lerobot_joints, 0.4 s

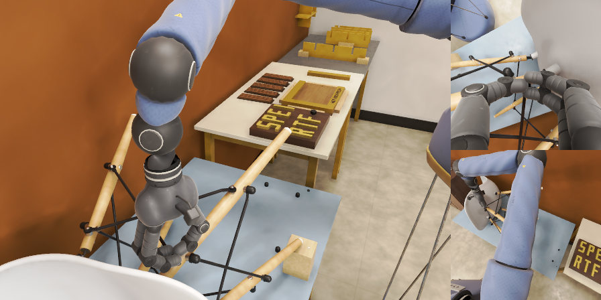R joints 102 15 -109 96 -71 12 138, 752 58 375, -3 5 -100, 84 54 0, 0, tips 0 -8 157, 15 6 159, -15 6 159. Torso joints 756. Base. Camera 686 528 889, -5 -86 -51, -100 6 0
{"j1.pos": 102.3, "j2.pos": 15.0, "j3.pos": -108.7, "j4.pos": 95.9, "j5.pos": -71.2, "j6.pos": 12.1, "j7.pos": 138.0, "grip.pos": 0, "thumb_x.pos": 0.0, "thumb_y.pos": -7.8, "thumb_z.pos": 157.1, "index_x.pos": 15.2, "index_y.pos": 6.0, "index_z.pos": 159.2, "middle_x.pos": -15.2, "middle_y.pos": 5.9, "middle_z.pos": 159.1, "t1.pos": 756.5, "forward.pos": 0.0, "left.pos": 0.0, "turn_left.pos": 0.0}

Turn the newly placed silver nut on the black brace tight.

{"j1.pos": 100.2, "j2.pos": 15.9, "j3.pos": -105.6, "j4.pos": 96.0, "j5.pos": -73.3, "j6.pos": 9.6, "j7.pos": 158.1, "grip.pos": 3, "thumb_x.pos": 0.0, "thumb_y.pos": -15.4, "thumb_z.pos": 159.2, "index_x.pos": 15.2, "index_y.pos": 13.3, "index_z.pos": 160.4, "middle_x.pos": -15.2, "middle_y.pos": 13.4, "middle_z.pos": 160.3, "t1.pos": 757.1, "forward.pos": 0.0, "left.pos": 0.0, "turn_left.pos": 0.0}
